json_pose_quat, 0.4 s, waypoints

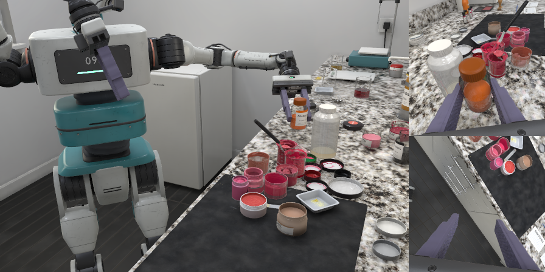R 371 45 259, 31 29 -91, 94 0 33, 68. L 294 581 97, 83 -27 -48, -31 -95 1, 49. Camera 1251 -31 508, -88 28 -39, 31 95 -3
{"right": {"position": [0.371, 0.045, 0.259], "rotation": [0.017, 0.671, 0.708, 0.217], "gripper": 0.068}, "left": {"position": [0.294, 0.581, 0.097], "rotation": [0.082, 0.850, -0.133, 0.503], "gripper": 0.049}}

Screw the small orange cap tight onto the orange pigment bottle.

{"right": {"position": [0.371, 0.045, 0.258], "rotation": [0.017, 0.671, 0.709, 0.217]}, "left": {"position": [0.312, 0.704, 0.080], "rotation": [0.008, 0.861, -0.014, 0.509], "gripper": 0.041}}
